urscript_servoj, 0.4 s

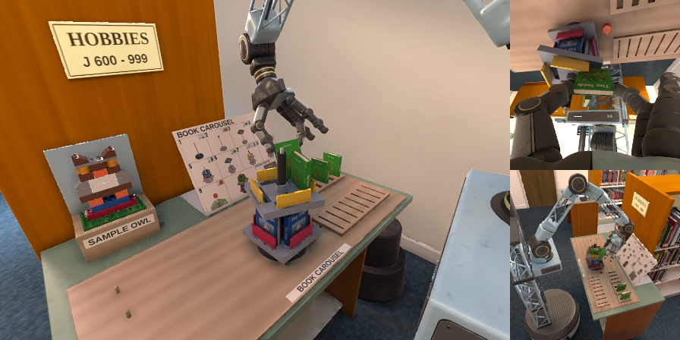R joints -6 34 -24 103 15 79 84, 565 -87 266, -50 19 -85, -33 -94 -2, 70, tips 0 -50 176, 30 114 166, 0 43 178, -30 116 164. Torso joints 550. Camera 182 450 499, 62 -66 -43, -74 -67 -5
servoj([-0.0968, 0.5876, -0.4115, 1.7937, 0.2534, 1.3843, 1.4642])
rq_move(138)
set_thumb([0.000, -0.050, 0.176])
set_index([0.030, 0.114, 0.166])
set_middle([0.000, 0.043, 0.178])
set_ring([-0.030, 0.116, 0.164])
set_torso([0.550])

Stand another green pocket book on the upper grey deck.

servoj([-0.0916, 0.5779, -0.4176, 1.7450, 0.2485, 1.4414, 1.4762])
rq_move(164)
set_thumb([0.000, -0.028, 0.172])
set_index([0.030, 0.106, 0.171])
set_middle([0.000, 0.012, 0.170])
set_ring([-0.030, 0.103, 0.173])
